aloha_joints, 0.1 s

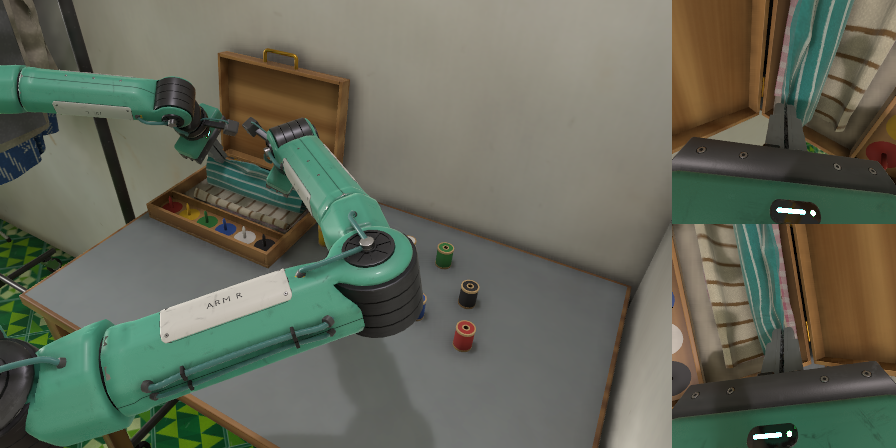R joints 111 57 -109 99 -89 47 -41, 710 -285 94, 57 32 -76, 82 -18 54, 2. L joints 109 -1 -108 67 -97 67 -28, 748 -102 94, 55 -2 -84, -82 17 -54, 2. Torso joints 456. Base. Camera -118 -672 676, 75 26 -61, 33 -95 0
[1.900, -0.018, -1.884, 1.177, -1.692, 1.177, -0.488, 0.02, 1.933, 0.990, -1.905, 1.732, -1.553, 0.814, -0.717, 0.02, 0.456, 0.000, 0.000, 0.000]

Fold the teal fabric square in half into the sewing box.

[1.891, -0.013, -1.874, 1.181, -1.658, 1.200, -0.505, 0.01, 1.936, 0.988, -1.913, 1.734, -1.514, 0.842, -0.722, 0.02, 0.456, 0.000, 0.000, 0.001]
